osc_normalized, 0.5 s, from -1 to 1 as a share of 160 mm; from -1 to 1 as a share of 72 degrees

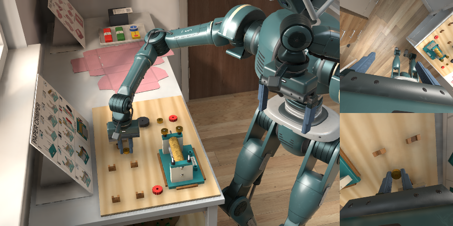R 468 -381 41, -1 -1 -100, 80 -60 0, 24. L 405 217 478, 0 0 -100, 0 -100 0, 110. Base. Camera 1103 657 1065, -51 -63 -58, -75 66 -4

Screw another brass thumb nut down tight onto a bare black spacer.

[-0.087, 0.646, 0.393, 0.004, -0.005, 0.551, 0.76, 0.000, 0.000, 0.000, 0.000, 0.000, 0.000, -1.00, 0.000, 0.000, 0.000]
